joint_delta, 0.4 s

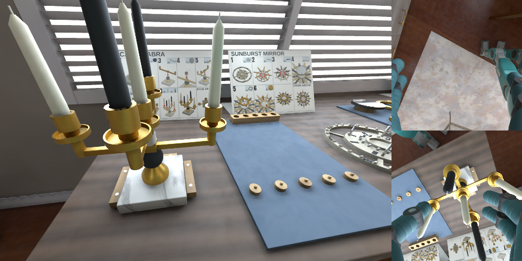R joints 122 55 -70 109 119 -97 41, 364 -65 383, 0 0 -100, 73 68 0, 67, tips 0 -42 145, 12 41 146, -12 41 147. L joints 87 137 -54 120 -55 102 -77, 221 468 396, 0 0 -100, 0 -100 0, 126, tips 0 75 145, 12 -74 147, -12 -74 147. Torso joints 465. Base. Head -34 30. Camera 182 -50 278, 72 -48 -50, -56 -83 0

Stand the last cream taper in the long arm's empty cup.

R581334469353521509668501t500500500i500500500m500500500 L501501500500501500499500 B500500500
